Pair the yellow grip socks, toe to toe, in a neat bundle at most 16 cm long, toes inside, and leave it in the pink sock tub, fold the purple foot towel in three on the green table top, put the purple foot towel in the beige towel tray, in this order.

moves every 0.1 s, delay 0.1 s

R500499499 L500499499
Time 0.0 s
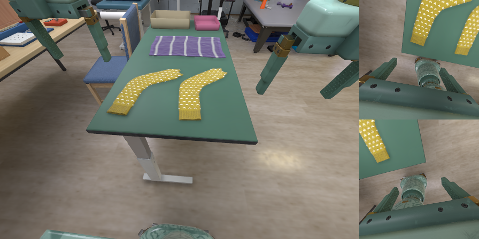C552 R554541301500600500600500491110e616504269 L444538328500600500600500490110e389503285 E506552

E490500
E469501
E448502
R500500500 E441503
E455502
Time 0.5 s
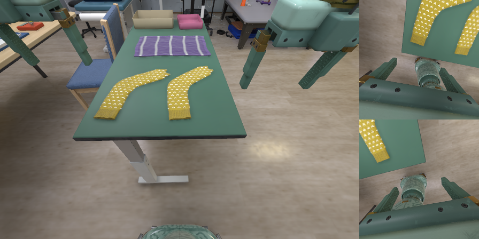C552 R542540309500600500600500508110e608504287 L429537317500600499600500507110e382503266 E496553

hold
hold
hold
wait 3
R500499499
R500495498e500495497 L500495499e501493497
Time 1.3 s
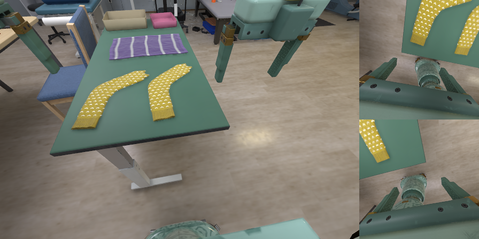C553 R535540313500600500599500516110e603504297 L422537311500600499599500516110e379503256 E491553

R500488498501500500500e500486494 L500488498501500500500e503482493
R501480497e500478491 L501479497e505473491
R501474497e499473489 L501473497e507468491
R500475498e499474491 L500475498e507471493
R500477500e498474491 L500477500e506473494
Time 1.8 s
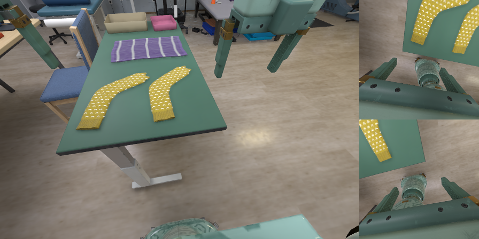C552 R535539315500600500599499516110e602502297 L422535314500600500599500516110e381499256 E491553

R500477500e499474491 L499477500e506473494
R500479499e499476492 L500479499e505475495
R500478500e498475492 L500478500e506474495
R500479501e498476493 L500480500e505476496
R500479500e498476493 L500479500e505476496
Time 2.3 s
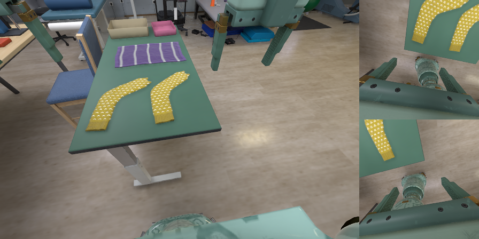C552 R534539321501600500599499516110e600500298 L421536320500600500599500516110e384496259 E491553

R500480500e498476493 L500480501e506476497
R500484501e499479494 L500484501e505479498
R500492501e499487497 L500493501e502487499
R500498501499500500500e500495499 L500498501500500500500
Re500499500
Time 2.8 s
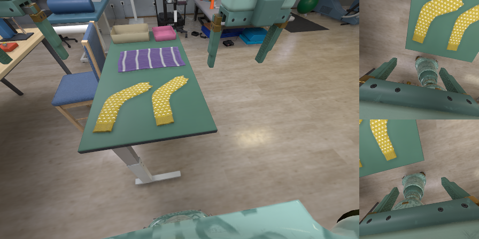C552 R533541327501600500599499516110e599500300 L420538325500600500599500516110e385496262 E491553

hold
L500498499
hold
B500499500
B502496501
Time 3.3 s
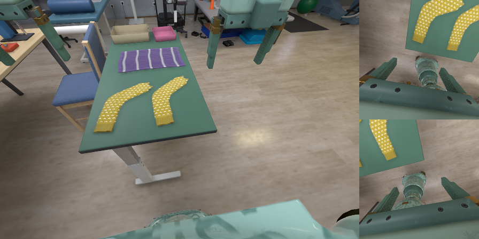C552 R533542327501600499599500516110e599500301 L420539325500600500599500516110e385496263 E491553

B504493502
R501500500 B507489503
B509484504
B511480505
B513477506
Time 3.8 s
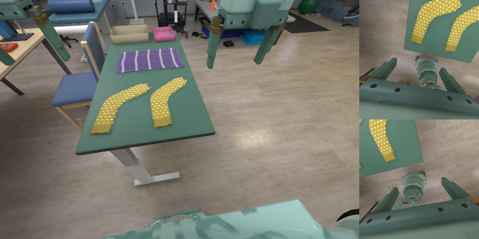C552 R533542327501600499599499516110e600500301 L420539325500600500599500516110e386496263 E491553

B515474507
B517470508
B518467509
B520464509
B522462510
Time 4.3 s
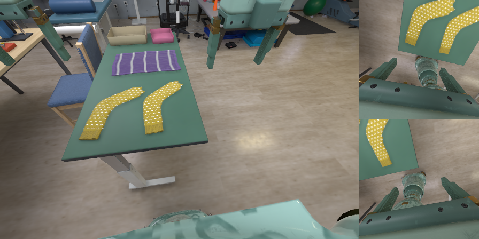C552 R533542327501600499599499516110e599500300 L420539325500600500599500516110e385496262 E491553

B523460511
B524458511
B525456511
B526454512
B526454512
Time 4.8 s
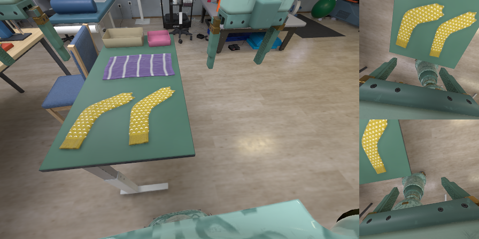C552 R533542327501600499599500516110e600500303 L420539325500600500599500516110e387496264 E491553

B527453512
B526454512
B526454512
B526454512
B526455512
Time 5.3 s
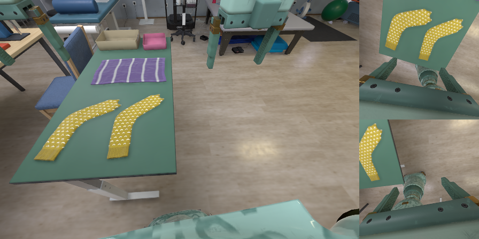C552 R533542327501600499599500516110e600500303 L420539325500600500599500516110e387496264 E491553

B525455512
B524457511
B523459511
B522461510
B521464510
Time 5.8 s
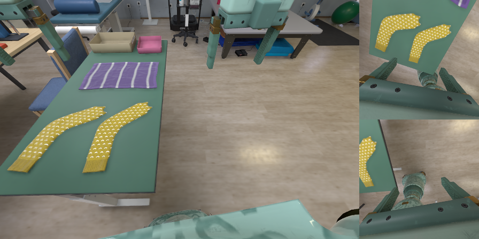C552 R533542327501600499599500516110e598500301 L420539325500600500599500516110e385496262 E491553

B519467509
B518469508
B516472507
B513475506
B511479505
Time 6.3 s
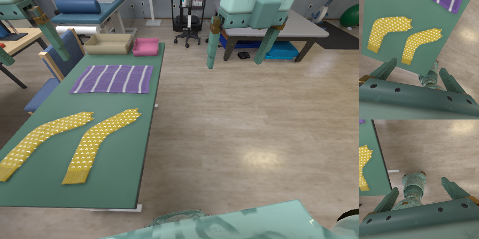C553 R533542327500600499599500516110e598500300 L420539325500600500599500516110e385496262 E491553

B509483504
B508487504
B505491503
B503495501
B501498501
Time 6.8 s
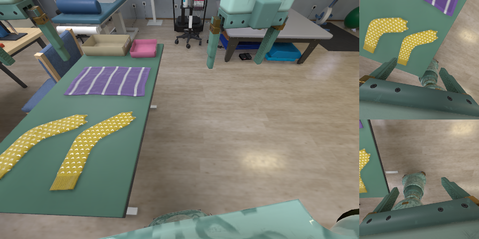C553 R533542327501600499599500516110e599500300 L420539325500600500599500516110e385496262 E491553

B502498504
B504497509
B507495514
B509492520
B511490524
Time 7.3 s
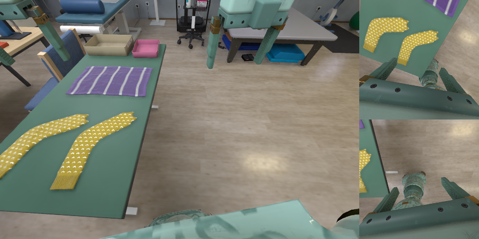C552 R533542327501600499599500516110e598500302 L420539325500600500599500516110e385496262 E491553

B514489529
B516487533
B518485538
B519484541
B521483545
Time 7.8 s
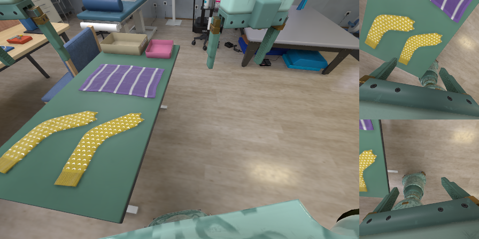C553 R533542327501600499599499516110e599500300 L420539325500600500599500516110e385496262 E491553

B523482548
B524481550
B525480553
B526479555
B527478556
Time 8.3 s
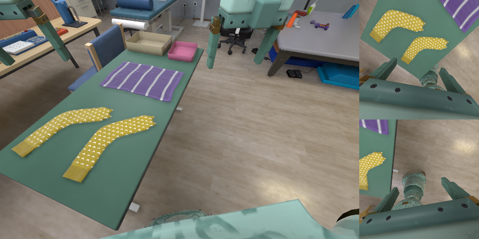C553 R533542327501600499599500516110e599500300 L420539325500600500599500516110e385496262 E491553

B527478557
B527479557
B527479557
B527478556
B526479555
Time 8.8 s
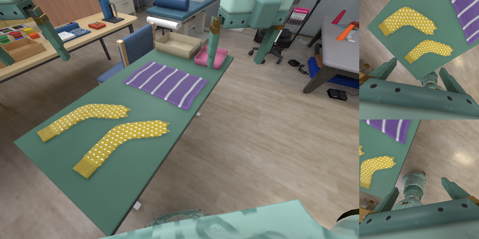C552 R533542327501600499599500516110e599500301 L420539325500600500599500516110e385496262 E491553

B525480553
B525480552
B524480550
B522482547
B521483544
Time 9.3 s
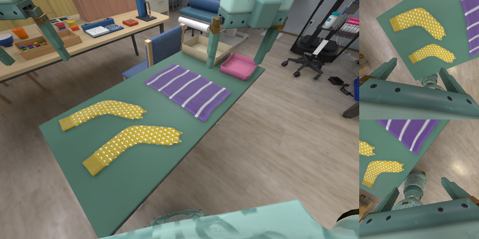C553 R533542327501600499599499516110e598500303 L420539325500600500599500516110e385496261 E491553

B519484541
B517486537
B515488532
B513489527
B511491523
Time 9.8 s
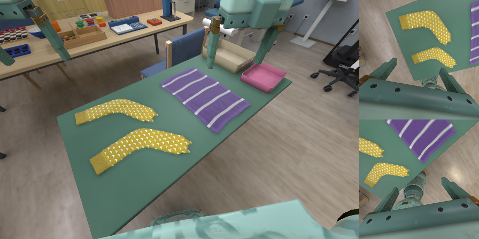C553 R533542327501600499599500516110e598500300 L420539325500600500599500516110e385496262 E491553

B508493518
B506495513
B504497508
hold
hold
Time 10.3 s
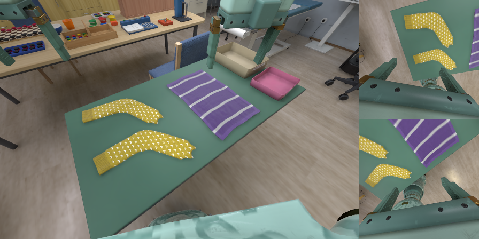C553 R533542327501600499599500516110e599500300 L420539325500600500599500516110e385496262 E491553

hold
R493506502500502500500 L496506502500499500500
R484514505500505500493 L491515506500498500493
R474523509500508500500 L485525511500496500500
R468529512500510500489 L481531513500495500489
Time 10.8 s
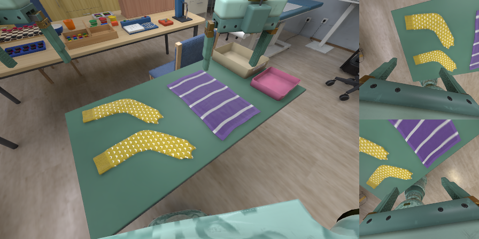C552 R530545328501600499599499513108e596501303 L418542327500600500599500517107e384498263 E491553

R464533513500511500500 L479535514500495500500
R463534513501511501492 L479536515500495500492
R463535513501511501500 L479537515501495500500
R463536514501512500490 L479537515501495500490
R463536513501512500500 L479537515501495500500
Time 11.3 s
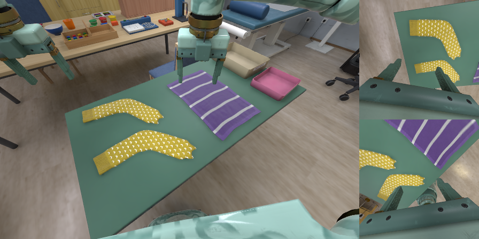C553 R512562335501600499600499494089e580510313 L408560334500600499597500526088e381509267 E491553

R463536513501511501489 L479537515500494501489
R463536513501511501500 L479537515500494501500
R464536513501511501488 L480537514501495500488
R464537513501511501500 L480538514501495500500
R464537513501511501487 L480538514501495500487
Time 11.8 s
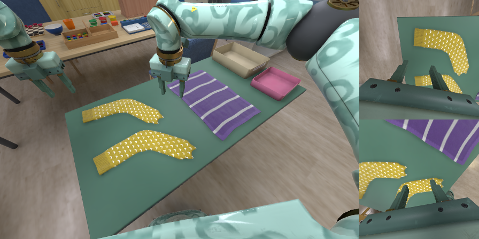C553 R492581342501600499596499473056e560522318 L397580342500600499593500536055e382520271 E491553

R466536513500511500500 L481537514501495500500
R468534512501510500494 L482535513501496501494
R474527509501508501500 L486527511501497501500
R482520507501506501500 L490519508501497500500
R491510504 L495509504
